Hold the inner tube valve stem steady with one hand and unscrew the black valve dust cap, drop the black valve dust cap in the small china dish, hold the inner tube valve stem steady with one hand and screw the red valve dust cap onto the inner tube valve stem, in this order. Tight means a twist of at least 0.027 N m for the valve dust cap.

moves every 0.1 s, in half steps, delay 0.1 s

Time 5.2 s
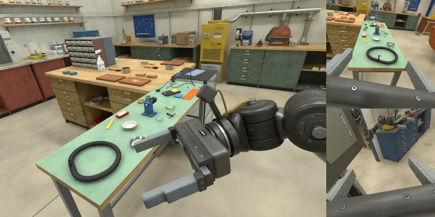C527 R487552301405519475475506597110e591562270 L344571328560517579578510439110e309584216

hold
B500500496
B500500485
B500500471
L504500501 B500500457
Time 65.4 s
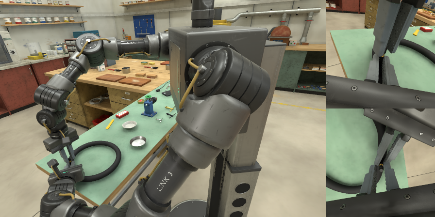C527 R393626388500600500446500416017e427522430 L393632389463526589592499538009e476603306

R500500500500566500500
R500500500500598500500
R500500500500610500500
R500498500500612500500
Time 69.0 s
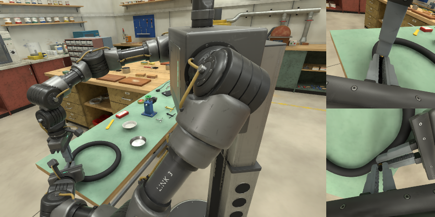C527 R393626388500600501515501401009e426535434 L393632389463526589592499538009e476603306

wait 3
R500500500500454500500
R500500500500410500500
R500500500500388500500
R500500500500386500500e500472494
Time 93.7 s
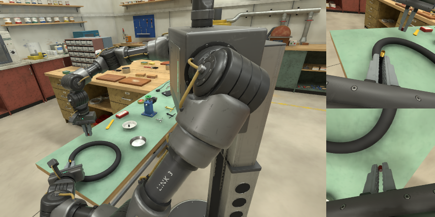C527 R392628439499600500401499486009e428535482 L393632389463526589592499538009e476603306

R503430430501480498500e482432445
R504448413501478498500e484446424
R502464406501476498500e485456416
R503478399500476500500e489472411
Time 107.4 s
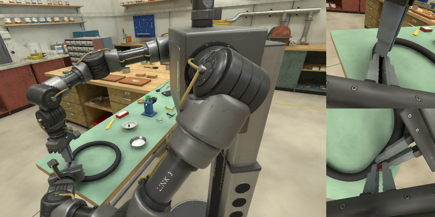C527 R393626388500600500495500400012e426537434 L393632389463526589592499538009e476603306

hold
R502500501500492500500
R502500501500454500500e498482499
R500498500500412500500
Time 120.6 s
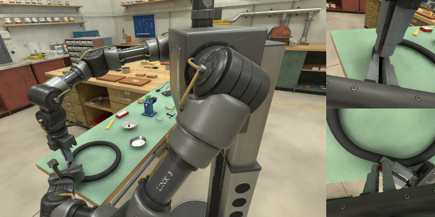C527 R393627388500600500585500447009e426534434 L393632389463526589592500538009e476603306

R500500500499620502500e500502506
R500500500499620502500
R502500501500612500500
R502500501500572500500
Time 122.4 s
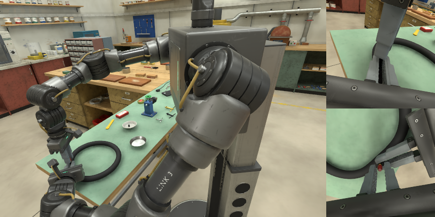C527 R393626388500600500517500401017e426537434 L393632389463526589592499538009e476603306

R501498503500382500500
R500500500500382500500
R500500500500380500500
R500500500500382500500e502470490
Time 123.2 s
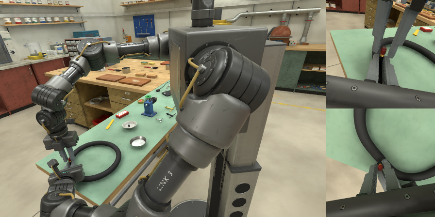C527 R393627388500600500593500536017e426526431 L393632389463526589592499538009e476602306

R498500499500382500500e501502498
R500500500500382500500e500502500
R500498500500382500500e498500499
R500500500500382500500e500504500
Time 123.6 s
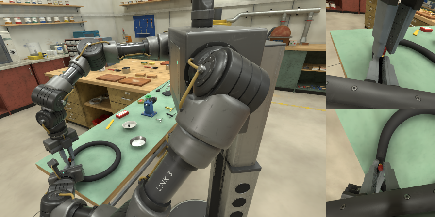C527 R393627388500600500546500589017e426526431 L393632389463526589592499538009e476603306

R500500500500382500500e501500498
R500500500500380500500e499498497
R500498500500382500500e498496499
R500500500500382500500e498500504 Le500502500
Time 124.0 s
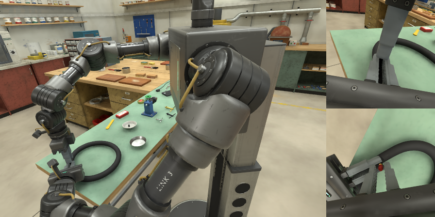C527 R393627388500600500464500593017e427526431 L393632389463526589592499538009e476603306

R500500500500380500500e500502500
R500500500500382500500e498500499
R502500501500382500500e497500501
R500498500500382500500e499500502
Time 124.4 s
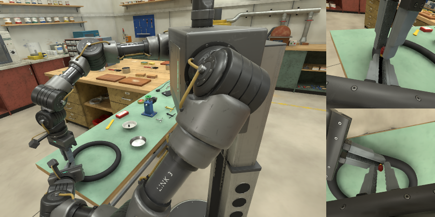C527 R393627388500600500407500536017e427526431 L393632389463526589592499538009e476603306

R500498500500382500500e499500502
R500500500500382500500e499502502
R500500500500406500500
R502500501500452500500
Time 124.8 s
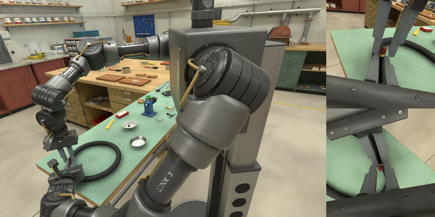C527 R393626388500600500411500455017e426526431 L393632389463526589592499538009e476603306

hold
hold
R500500500500500500483
hold
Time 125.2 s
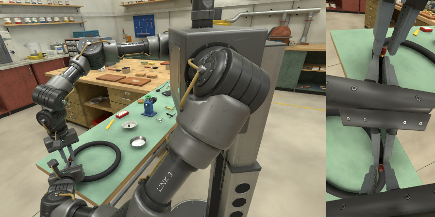C527 R393626388499600500422500437017e426525431 L393632389463526589592499538009e476603306

hold
hold
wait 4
R500500500500546500500
R500500500500594500500
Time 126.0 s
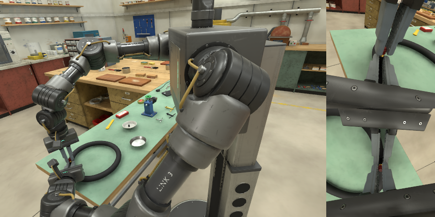C527 R393626388499600500422500437009e426525431 L393632389463526589592499538009e476603306

R500500500498616499500
R499502502498616499500
R500500500500618500500
R502500501500618500500
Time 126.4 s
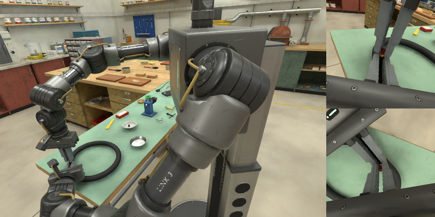C527 R393627388500600500400500505009e426531433 L393632389463526589592500538009e476603306

R502500501500618500500e501518507
R502502501500618500500e500508500
R500500500500616500500e501504498
R503500499500618500500e502502501
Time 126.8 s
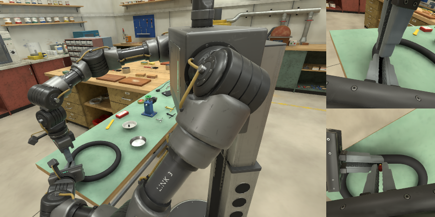C527 R393627388500600500445500583009e426535434 L393632389463526589593500538009e476603306

R503500499500620500500e502498501
R502500501498618499500e497498503
R502500501500618500500e501500503
R501500498500618500500e501504498
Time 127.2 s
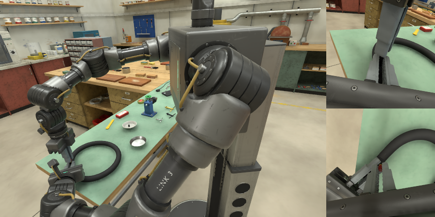C527 R393627389500600500525500597009e426534434 L393632389463526589593500538009e476603306

R501500498500618500500e501502498
R501500498500618500500e502502501
R503500499500618500500e500498500
R503500499500616500500e500502500
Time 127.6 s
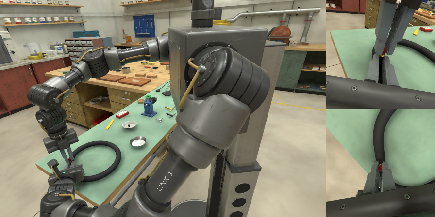C527 R393627388500600500589500546009e426535434 L393632389463526589592500538009e476603306

R500500500500618500500e502500501
R500500500500618500500e502500501
R500500500499618502500e498502504
R501502498499618502500e500500504
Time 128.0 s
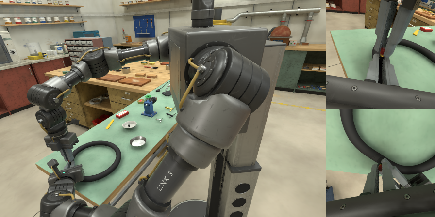C527 R393627389500600500597500475009e426535434 L393632389463526589592500538009e476602306

R500500500500620500500e502498501
R500500500500620500500e502502501
R500500500500620500500
R500502500500610500500
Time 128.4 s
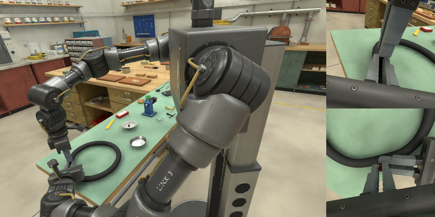C527 R393627388500600500546500411009e426535434 L393632389463526589592499538009e476603306

R500500500500570500500
R500500500500528500500
hold
hold
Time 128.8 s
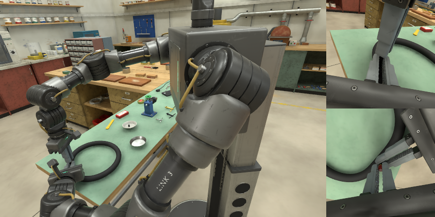C527 R393627388500600500496500400009e426538434 L393632389463526589592499538009e476603306

R500500500499500502514
R500500500499500502508
hold
hold
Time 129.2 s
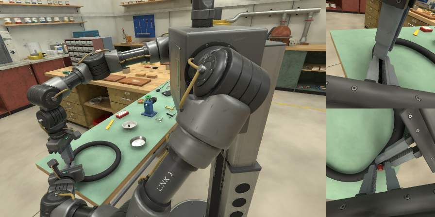C527 R393627388499600500496500400017e426538435 L393632389463526589592499538009e476603306

R500500500500492500500
R500500500500454500500
R500500500500412500500e496478494
R500498500500388500500
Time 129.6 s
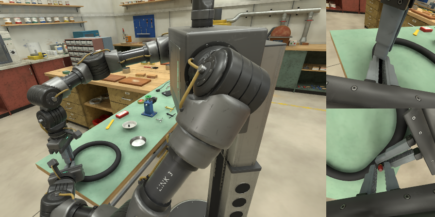C527 R393627388500600500508500400017e426538435 L393632389463526589592499538009e476603306

R502498501500382500500
R502498501500382500500
R500500500500382500500e500468489
R500500500500382500500
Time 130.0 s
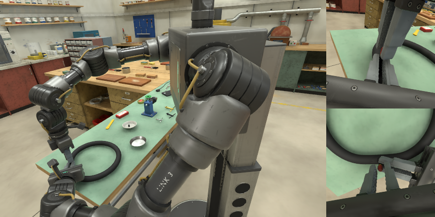C527 R393627388500600500578500437017e426533434 L393632389463526589592499538009e476603306

R500500500502382501500
R502500501502384501500
R500498500500382500500e502486494
R499500502500382500500e497498501
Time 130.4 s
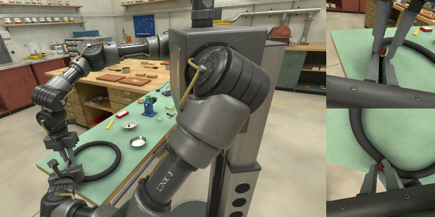C527 R393627388500600500599500516017e426527431 L393632389463526589592499538009e476603306

R499500502500382500500e499502502
R500500500500384500500e500502500
R500498500500382500500e500498500
R500500500500382500500e500502500
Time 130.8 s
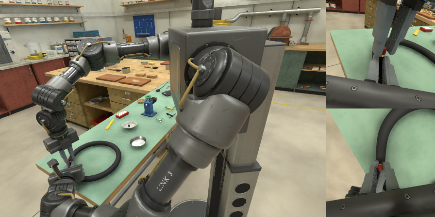C527 R393627388500600500555500584017e426526431 L393632389463526589592499538009e476603306

R500500500500382500500e498502499
R500500500500382500500e501498498
R500500500500382500500e499498497
R500498500500382500500e500500500
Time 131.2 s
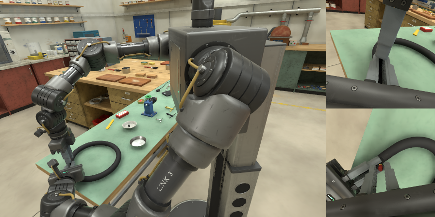C527 R393627388500600500474500597017e426526431 L393632389463526589592499538009e476603306

R502500501500382500500e497500501
R500500500500382500500e500502500
R500498500500382500500e502500501
R500500500500382500500e499504502
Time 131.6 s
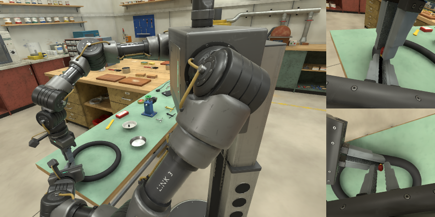C527 R393627388500600500407500537017e427526431 L393632389463526589592499538009e476603306

R500500500500382500500e500500500
R500500500500380500500e501496498
R500500500500390500500
R500498500500430500500
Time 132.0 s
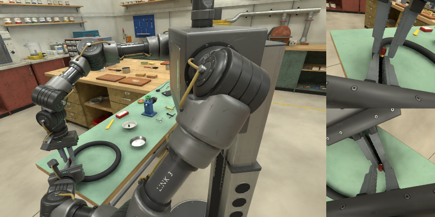C527 R393627388500600500407500465017e427526431 L393632389463526589592499538009e476603306

R502500501500470500500
hold
R500500500500500500483
hold
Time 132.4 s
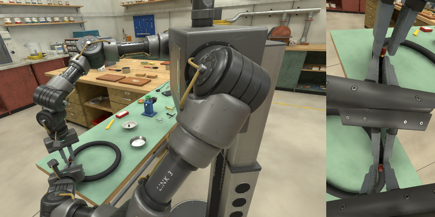C527 R393627388500600500423500437017e427524430 L393632389463526589592499538009e476602306

hold
hold
hold
hold
hold
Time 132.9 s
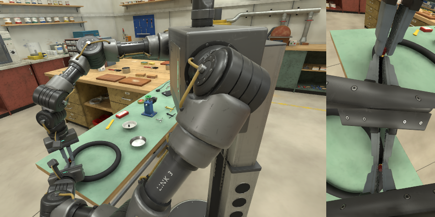C527 R393627388500600500422500437009e427524430 L393632389463526589592499538009e476602306

hold
R500500500500546500500
R500500500500594500500
R502500501498616499500
R500500500498616499500
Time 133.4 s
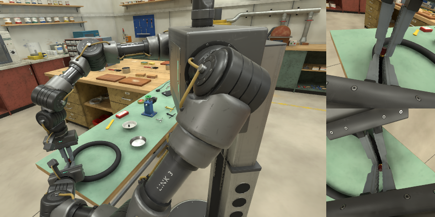C527 R393627388500600500404500474009e427526431 L393632389463526589592499538009e476602306

R500500500500618500500
R500500500500620500500
R502500501500620500500
R502500501500618500500e501516507
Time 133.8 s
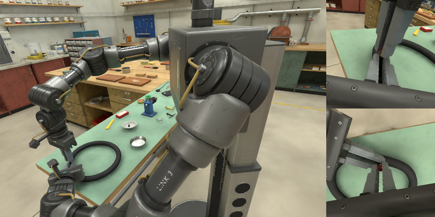C527 R393627388500600500416500554009e426532433 L393632389463526589592499538009e476602306

R500500500500618500500e502506501
R500500500500618500500e502502501
R501500498500618500500e502502501
R503500499500618500500e500498500
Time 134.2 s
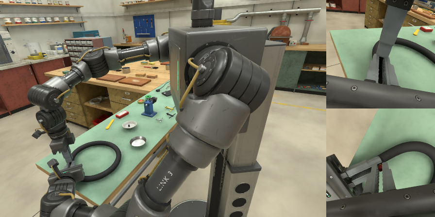C527 R393627388500600500484500599009e426535434 L393632389463526589592499538009e476603306

R500500500500618500500e502498501
R500500500500618500500e501500503
R502500501500618500500e498502504 Le500500500
R500500500500618500500e501498503
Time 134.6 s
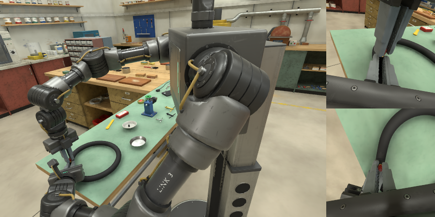C527 R393627388500600500562500578009e426535434 L393632389463526589592500538009e476603306

R500500500499618502500 Le499492502
R503502499500618500500e502504501
R500500500500618500500e503500499
R500502500500618500500e502500501
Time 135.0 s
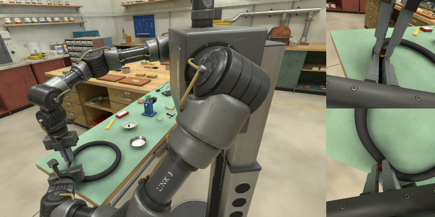C527 R393627388500600500600500496009e426535434 L393632389463526589592500538009e476603306

R500500500500618500500e501500503
R500500500500618500500e501502503
R500500500500618500500e502500501
R500500500499618502500e497502501
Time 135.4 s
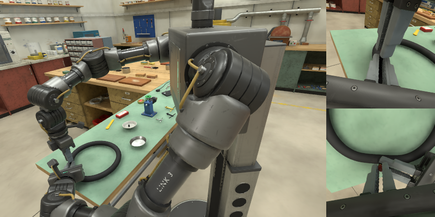C527 R393627388500600500572500431009e426535434 L393632389463526589592499538009e476603306

R500500500499618502500e498504504
R502500501500610500500
R500500500500572500500
R500500500500530500500
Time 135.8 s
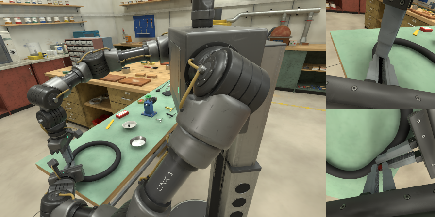C527 R393627388500600500502500400009e426536434 L393632389463526589592499538009e476603306

hold
hold
R500500500500500500515
R500500500500500500508
hold
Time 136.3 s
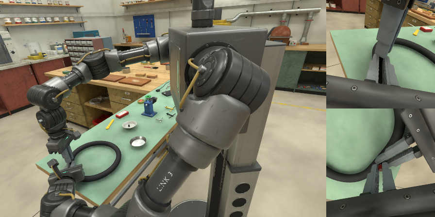C527 R393627388500600500495500400009e426537434 L393632389463526589592499538009e476603306

hold
R500500500500500500497
hold
R502500501500492500500
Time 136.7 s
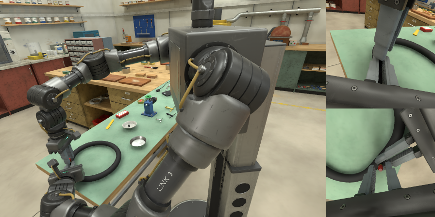C527 R393627388500600500495500400018e426537434 L393632389463526589592499538009e476603306

R503500499500454500497
R500498500500414500500e501474498
R500498500500392500500
R500498500500388500500
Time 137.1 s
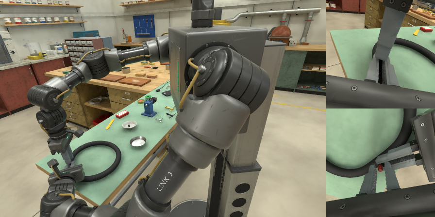C527 R393627388500600500526500403018e426535434 L393632389463526589592499538009e476603306

R502500501500388500500
R500498500500388500500
R500500500500388500500e502470490
R500500500500388500500
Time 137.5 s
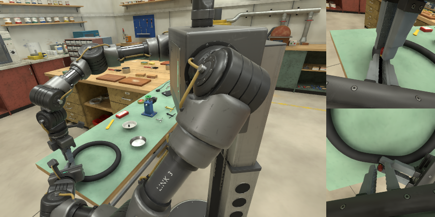C527 R393627388500600500587500450018e426530433 L393632389463526589592499538009e476603306

R502500501500386500500e498484495
R500498500500386500500e498496499
R499498502500388500500e499500502
R499500502500386500500e498498499
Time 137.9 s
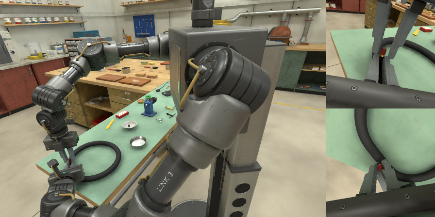C527 R393627388500600500596500528018e426526431 L393632389463526589592499538009e476603306

R500500500500388500500e499496497
R501500498500386500500e499500497
R500498500500386500500e500500500
R500500500500386500500e498502499
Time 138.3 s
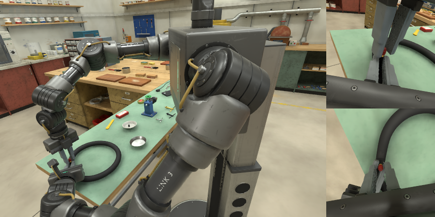C527 R393627388500600500547500588018e426526431 L393632389463526589592499538009e476603306

R499500502500388500500e500502500
R500500500500388500500e503500499
R500500500500386500500e500502500
R501500498500386500500e498500499
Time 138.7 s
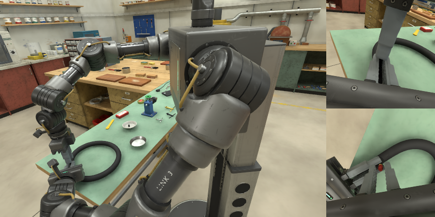C527 R393627389500600500470500595018e427526431 L393632389463526589592499538009e476603306

R500498500500386500500e499498502 Le500498500
R500498500500386500500e500500500
R502500501500388500500e497502501
R502502501500386500500e500500500
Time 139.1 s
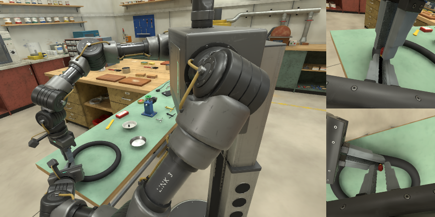C527 R393627388500600500410500544018e427526431 L393632389463526589592499538009e476603306

R500500500500386500500e498496499
R500500500500388500500e500498500
R500498500500388500500
R500498500500394500500
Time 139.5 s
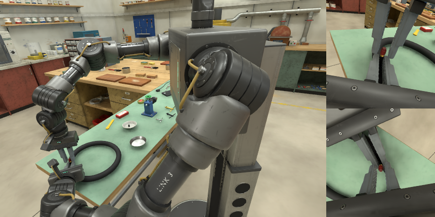C527 R393627388500600500410500457018e427525431 L393632389463526589592499538009e476603306

R502500501500430500500
hold
hold
R500500500501500498497
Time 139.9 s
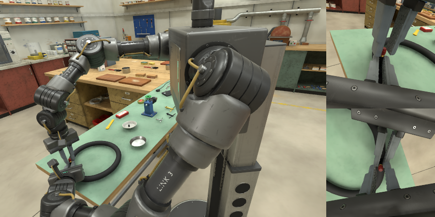C527 R393627388499600500434500425018e427523430 L393632389463526589592499538009e476603306

hold
R500500500500500500500
R500500500499502502497
hold
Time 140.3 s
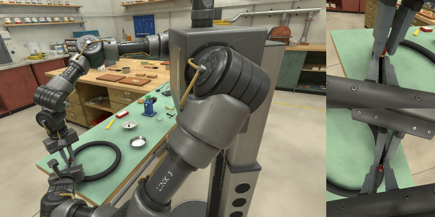C527 R393627388500600500434500425015e427523429 L393632389463526589592499538009e476603306

R500498500500500500497
hold
R500500500500500500497
hold
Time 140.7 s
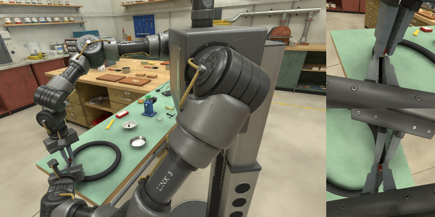C527 R393627388500600500434500425010e427523429 L393632389463526589592499538009e476603306

hold
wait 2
R500498500500546500500
R500498500500592500500
R500500500500614500500
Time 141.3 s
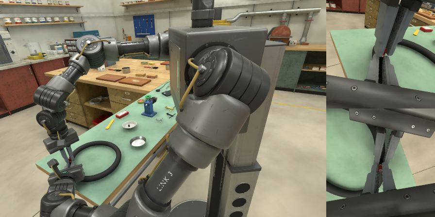C527 R393627388500600500426500432009e427524430 L393632389463526589592499538009e476603306

R500500500500614500500
R500500500500616500500
R502500501500618500500
R502500501500618500500
